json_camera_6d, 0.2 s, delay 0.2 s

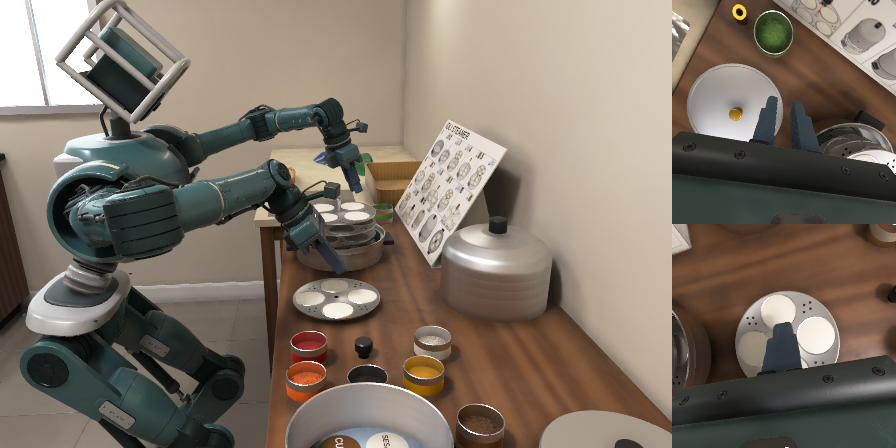R 5 79 999, 59 75 30, 4 34 -94, 0. L 51 -97 1393, 34 85 39, 40 25 -88, 17. Base. Camera 1315, -2 -94 -34
{"right": {"position": [0.005, 0.079, 0.999], "rotation": [0.806, -0.566, -0.172, 0.038, 0.340, -0.940], "gripper": 0.000}, "left": {"position": [0.051, -0.097, 1.393], "rotation": [0.848, -0.461, 0.261, 0.404, 0.246, -0.881], "gripper": 0.017}, "base": [0.000, 0.000, 0.000]}

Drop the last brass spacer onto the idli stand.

{"right": {"position": [0.005, 0.139, 0.936], "rotation": [0.781, -0.600, -0.174, 0.048, 0.336, -0.941], "gripper": 0.000}, "left": {"position": [0.082, -0.096, 1.446], "rotation": [0.745, -0.429, 0.511, 0.629, 0.197, -0.752], "gripper": 0.032}, "base": [0.000, 0.000, 0.000]}
